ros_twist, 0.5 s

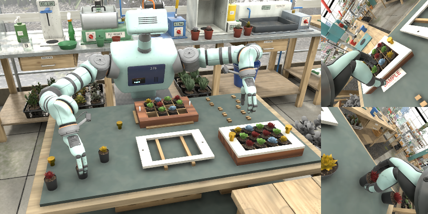R 717 -312 54, 0 -1 -100, 96 26 0, 35, tips 13 14 105, 18 61 105, 3 61 105. L 579 335 132, 0 0 -100, -100 0 0, 50, tips 13 -8 105, 18 -71 106, 4 -70 106. Base. Camera 1497 -203 699, -85 17 -49, 20 98 0

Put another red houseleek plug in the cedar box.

right_twist: {linear: {x: 0.001, y: 0.000, z: 0.017}, angular: {x: 0.00, y: 0.00, z: 0.00}}
right_gripper: {position: 0.018}
right_thumb: {thumb_x: 0.000, thumb_y: 0.007, thumb_z: -0.002}
right_index: {index_x: 0.000, index_y: -0.003, index_z: 0.000}
right_middle: {middle_x: 0.000, middle_y: -0.002, middle_z: 0.001}
left_twist: {linear: {x: 0.000, y: 0.000, z: 0.000}, angular: {x: 0.00, y: 0.00, z: 0.00}}
left_gripper: {position: 0.050}
left_thumb: {thumb_x: 0.000, thumb_y: 0.000, thumb_z: 0.000}
left_index: {index_x: 0.000, index_y: 0.000, index_z: 0.000}
left_middle: {middle_x: 0.000, middle_y: 0.000, middle_z: 0.000}
cmd_vel: {linear: {x: 0.000, y: 0.000}, angular: {z: 0.000}}
